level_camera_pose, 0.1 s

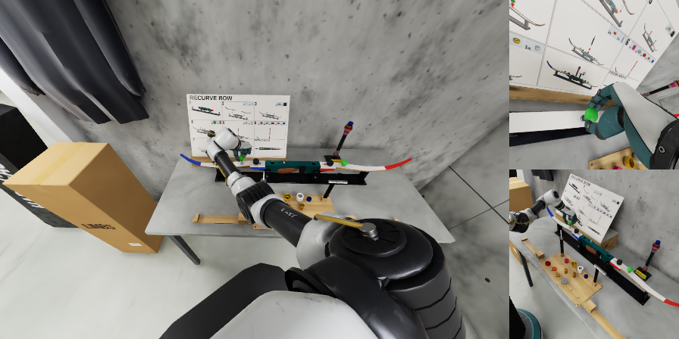R -70 602 645, 1 100 1, 50 -1 86, 23, tips 15 27 124, 24 65 125, 7 66 125, -10 42 56, -22 42 51. Base. Head -34 47. Camera 756, 0 73 68, 100 0 0
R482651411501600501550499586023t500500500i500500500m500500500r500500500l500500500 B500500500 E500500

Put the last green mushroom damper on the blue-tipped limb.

R483651411501600501550499586009t501511497i499495499m500495498r500499501
